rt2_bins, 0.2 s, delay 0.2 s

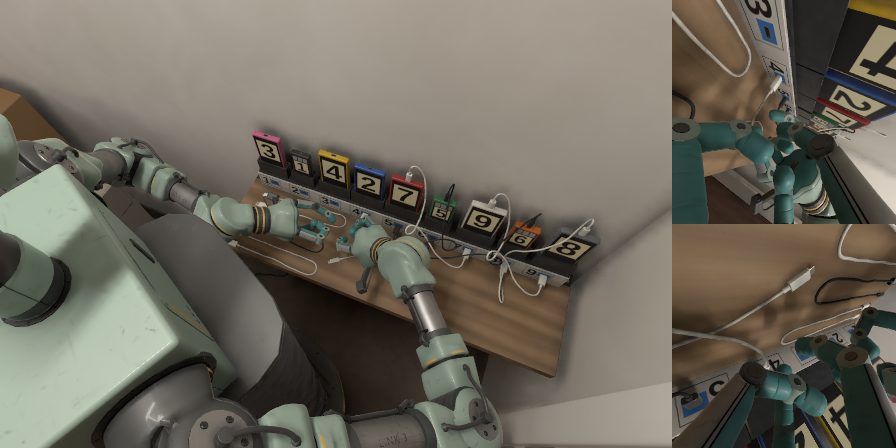R 451 25 850, 9 69 -72, -13 72 68, 31, tips 0 28 103, 18 11 146, -18 10 146. L 427 80 892, 80 -42 -42, 60 54 59, 10, tips 0 0 147, 16 -10 108, -17 -10 109. Base. Camera 169 -295 1705, 28 39 -88, 75 -66 -5

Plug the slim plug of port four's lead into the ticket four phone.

0 125 127 127 120 127 156 200 128 128 128 128 128 128 128 128 128 118 123 122 153 130 117 237 128 128 128 128 128 128 128 128 128 128 128 128
